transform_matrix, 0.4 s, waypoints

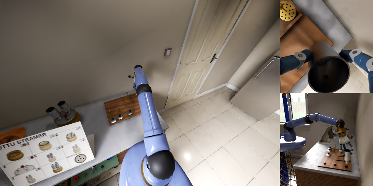R 751 -201 148, 28 -7 -96, 27 -95 15, 50, tips 0 -34 146, 27 16 146, -29 16 146. Base. Camera 15 116 785, 66 -31 -68, -42 -91 0
matrix: 0.922 0.268 0.279 0.751 0.298 -0.952 -0.073 -0.201 0.246 0.150 -0.958 0.148; gripper: 0.050; thumb: 0.000 -0.034 0.146; index: 0.027 0.016 0.146; middle: -0.029 0.016 0.146
base: 0.000 0.000 0.000

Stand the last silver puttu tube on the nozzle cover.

matrix: 0.703 0.419 0.575 0.708 0.542 -0.839 -0.052 -0.064 0.461 0.348 -0.817 0.217; gripper: 0.035; thumb: 0.000 -0.013 0.139; index: 0.004 0.002 0.135; middle: -0.005 0.003 0.136
